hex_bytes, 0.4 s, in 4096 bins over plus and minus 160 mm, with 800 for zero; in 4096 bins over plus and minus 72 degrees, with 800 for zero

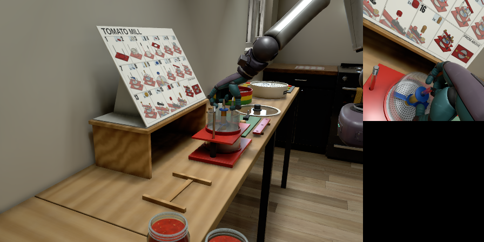R 144 248 953, -6 100 -8, -82 0 57, 27, tips 16 18 107, 16 76 108, 6 43 70, -10 41 61, -22 41 56. Base. Camera 395, 0 29 96, 100 0 0

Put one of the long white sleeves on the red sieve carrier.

82D7FF67E800800800B8580080080080080080080080080F8018008158067F681A800800800
